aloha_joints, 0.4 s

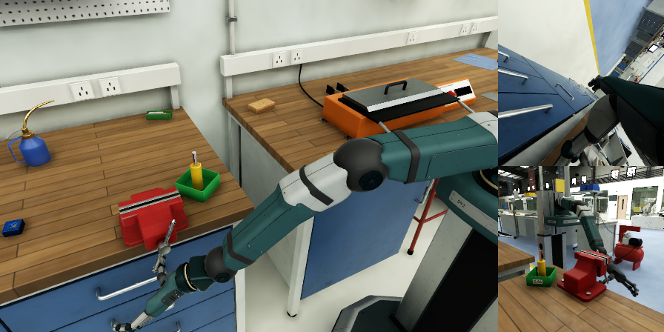R joints 19 89 50 -23 -95, 810 -297 800, 50 -81 -30, 74 58 -33, 96, tips 18 -38 104, 21 130 107, 4 131 108. Torso joints 703. Camera 768 221 1494, -36 -73 -59, -90 44 0
[0.333, 1.547, 0.877, -0.399, -1.660, 1.00, 0.018, -0.038, 0.104, 0.021, 0.130, 0.107, 0.004, 0.131, 0.108, 0.703]

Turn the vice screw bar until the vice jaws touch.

[0.303, 1.488, 0.744, -0.217, -1.659, 1.00, 0.020, -0.044, 0.098, 0.021, 0.130, 0.107, 0.004, 0.131, 0.108, 0.703]
